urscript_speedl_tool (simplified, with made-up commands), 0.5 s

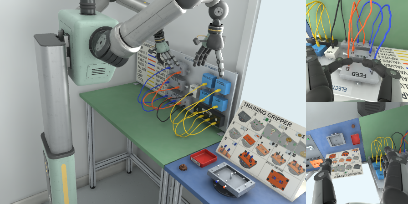R 263 370 1165, 0 100 0, -48 0 88, 126, tips 0 -75 145, 23 74 147, 0 74 147, -23 74 147. L 103 526 1666, 26 96 5, -58 12 81, 20, tips 0 21 129, 23 -102 130, 0 -17 131, -23 -100 131. Base. Camera 1707, 3 42 91, 100 -6 0

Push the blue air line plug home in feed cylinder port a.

right: speedl(in_tool([0.000, 0.002, 0.000, 0.00, 0.00, 0.00]), a=5)
right: rq_move(0)
right: set_thumb([0.000, 0.000, 0.000])
right: set_index([0.000, 0.000, 0.000])
right: set_middle([0.000, 0.000, 0.000])
right: set_ring([0.000, 0.000, 0.000])
left: speedl(in_tool([-0.078, 0.125, 0.039, 0.08, 0.16, -0.03]), a=5)
left: rq_move(214)
left: set_thumb([0.000, 0.000, 0.000])
left: set_index([0.000, 0.000, 0.000])
left: set_middle([0.000, 0.000, 0.000])
left: set_ring([0.000, -0.002, -0.001])
set_base([0.000, 0.000, 0.000])
